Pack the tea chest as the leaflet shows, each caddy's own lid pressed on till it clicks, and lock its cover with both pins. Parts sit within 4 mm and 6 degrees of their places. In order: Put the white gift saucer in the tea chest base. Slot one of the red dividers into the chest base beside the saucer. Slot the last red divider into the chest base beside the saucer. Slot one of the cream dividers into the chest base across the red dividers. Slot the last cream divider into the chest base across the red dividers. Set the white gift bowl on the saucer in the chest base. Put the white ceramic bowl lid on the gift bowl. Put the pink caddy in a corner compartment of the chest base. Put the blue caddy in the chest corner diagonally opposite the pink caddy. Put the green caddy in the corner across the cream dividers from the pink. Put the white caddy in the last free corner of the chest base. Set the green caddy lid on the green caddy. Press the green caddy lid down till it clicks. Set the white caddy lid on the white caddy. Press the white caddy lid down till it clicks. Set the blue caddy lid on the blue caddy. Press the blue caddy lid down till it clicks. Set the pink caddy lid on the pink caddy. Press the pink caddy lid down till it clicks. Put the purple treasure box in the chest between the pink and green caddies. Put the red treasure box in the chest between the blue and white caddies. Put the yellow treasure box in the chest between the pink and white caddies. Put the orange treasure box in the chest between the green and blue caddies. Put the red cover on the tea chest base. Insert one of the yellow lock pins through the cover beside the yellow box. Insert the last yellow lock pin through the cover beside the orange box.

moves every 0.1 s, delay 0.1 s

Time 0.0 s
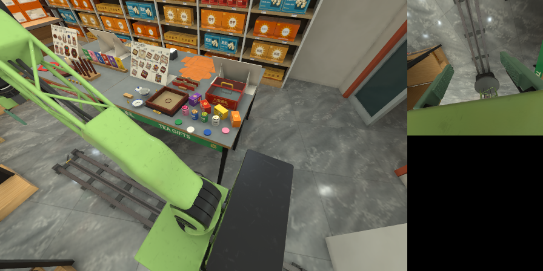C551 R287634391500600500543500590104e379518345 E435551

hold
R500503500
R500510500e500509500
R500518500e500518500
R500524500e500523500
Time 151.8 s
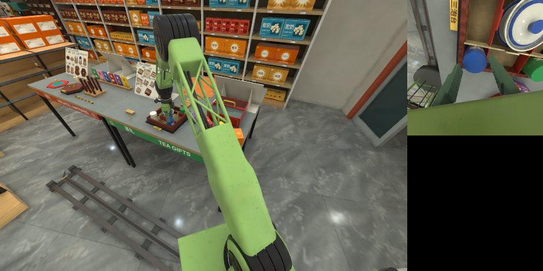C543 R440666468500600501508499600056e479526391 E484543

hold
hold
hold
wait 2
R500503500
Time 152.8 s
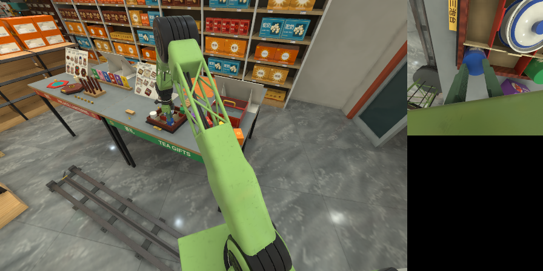C543 R440668468500600501508499600030e478527392 E484543

R500509500
R500510500
hold
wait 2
R500499500
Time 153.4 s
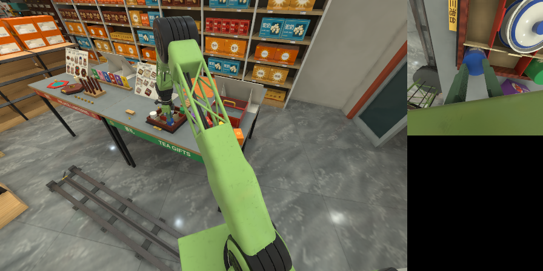C543 R439668468500600501508499600030e478527392 E484543

R502490499500500499534
R512481494
R524479487500500500500
R537490481
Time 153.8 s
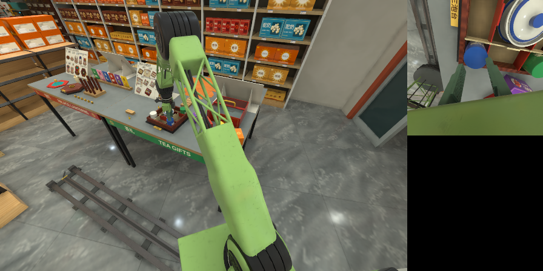C543 R445662465501600500508499600057e482521388 E484543

R544503476
R548508474
R549508474
R549509474
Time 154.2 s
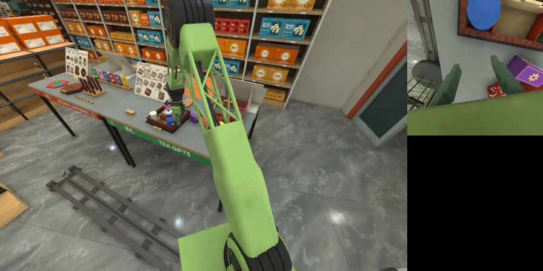C543 R464664455500600501508499600064e493513385 E484543

R548509474
R548508474
R549509474
R548509474
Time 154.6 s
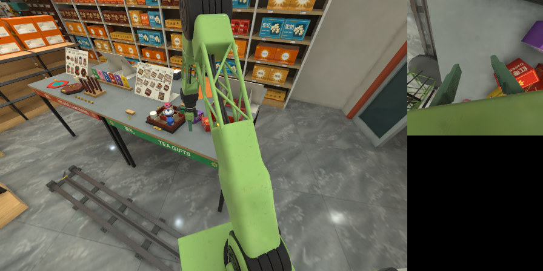C543 R485668444500600501508499600064e504508383 E484543

R548508474
R548509474
R548509474
R548508474
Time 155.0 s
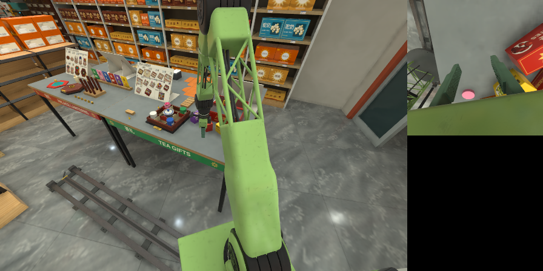C543 R506672433500600501508499600064e516505383 E484543

R548508474
R548509474499500500500
R548509474
R545508476
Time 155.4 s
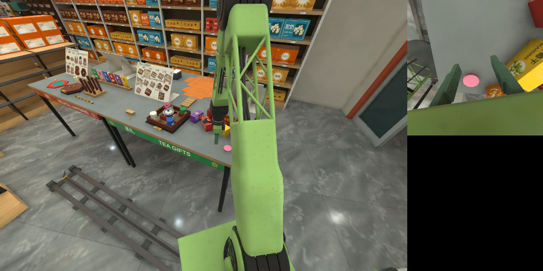C543 R529676420500600500508500600064e530503383 E484543

R538507479
R527505485
R517503491
R508501496
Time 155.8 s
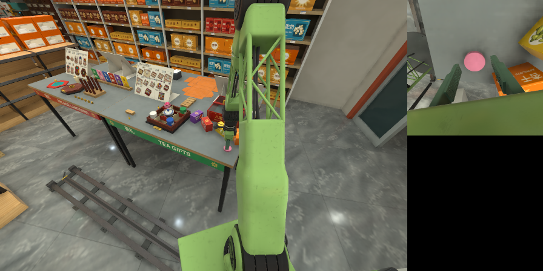C543 R539678415500600500508500600064e539503384 E484543

R503501499
hold
hold
hold
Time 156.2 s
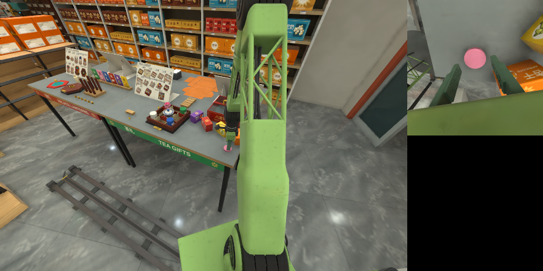C543 R540678415500600500508500600064e540503384 E484543

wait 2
R500505500
R500511500
R500516500
R500516499
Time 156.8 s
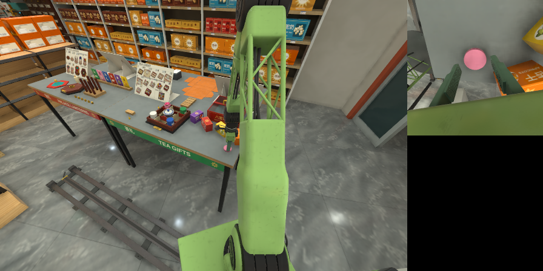C543 R540681415500600500508500600064e540507387 E484543

R500513500
R500509500
R500504500
R500501500
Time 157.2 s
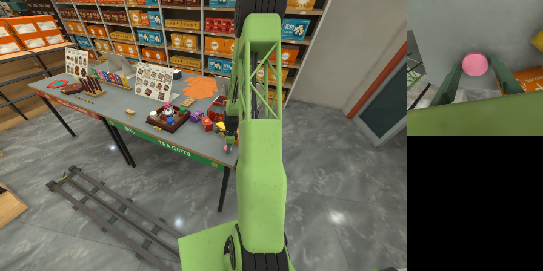C543 R540686414500600500508500600064e540510391 E484543

R500500501501500500481
hold
R500500500500500500500
hold
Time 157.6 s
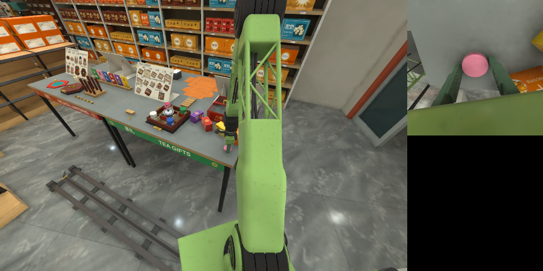C543 R540686415500600500508500600052e540510391 E484543

hold
hold
R500491500
R500480500
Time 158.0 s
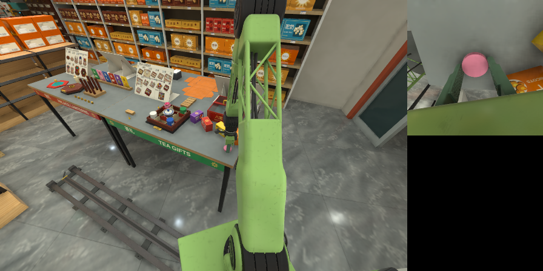C543 R540685414500600500508500600051e540509389 E484543

R500465500
R498457502
R488458511
R476467522
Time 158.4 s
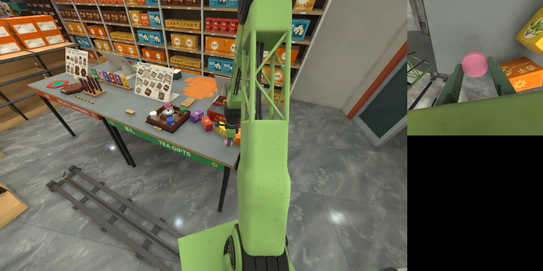C543 R537669417500600500508500600051e538497376 E484543

R467483532
R463494535
R461501538
R461501537
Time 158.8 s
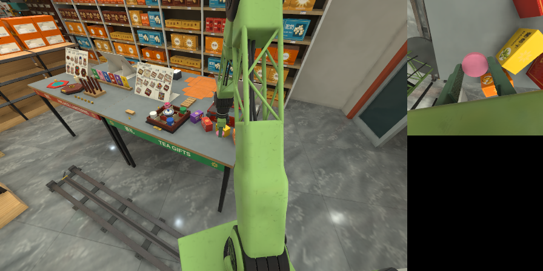C543 R520664433500600500508500600051e528499377 E484543

R461500537
R461500537
R461501538
R461500537
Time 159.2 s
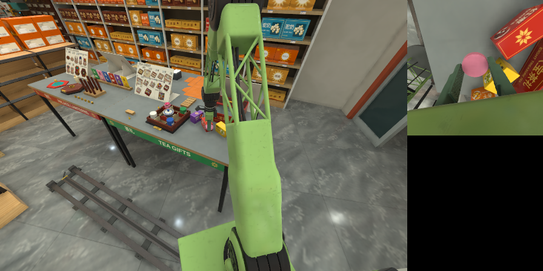C543 R504664449500600500508500600051e518505383 E484543

R461500537
R461500537
R461501537
R461500538
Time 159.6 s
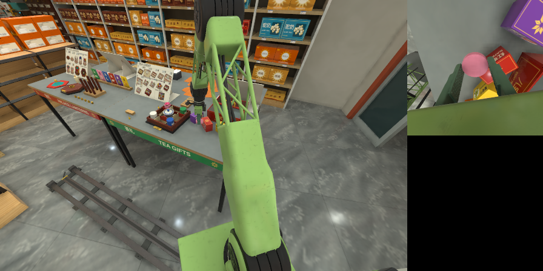C543 R489664462500600499508500600051e508513390 E484543

R461500538
R461501537
R461501537
R462500537
